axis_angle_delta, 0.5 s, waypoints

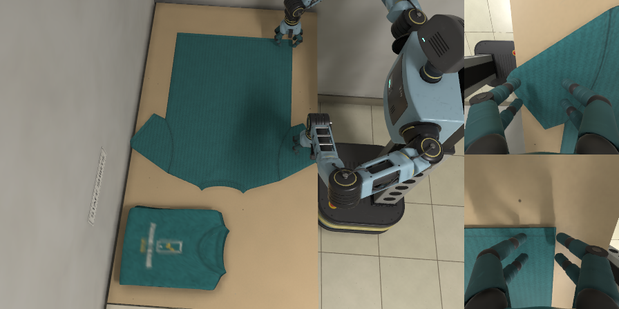R 447 -398 31, 0 0 -100, -100 0 0, 43, tips 19 -30 131, 19 30 131, -19 30 131, -19 -30 131. L 363 96 41, 0 0 -100, 100 0 0, 60, tips 19 37 131, 19 -39 131, -19 -39 131, -19 39 131. Base. Camera 623 810 1651, 1 -38 -92, -100 -7 1

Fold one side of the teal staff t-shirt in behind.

right position: 0.0 0.0 -0.6; rotation: 0.43 -0.90 0.11 0.1; gripper: 4.4; thumb: 0.0 0.0 0.0; index: 0.0 0.0 0.0; middle: 0.0 0.0 0.0; ring: 0.0 0.0 0.0
left position: 0.0 0.0 -1.6; rotation: -0.66 -0.64 0.39 0.1; gripper: 3.9; thumb: 0.0 -0.7 0.0; index: 0.0 1.1 0.0; middle: 0.0 1.1 0.0; ring: 0.0 -1.1 0.0
base: 0.0 0.0 0.0
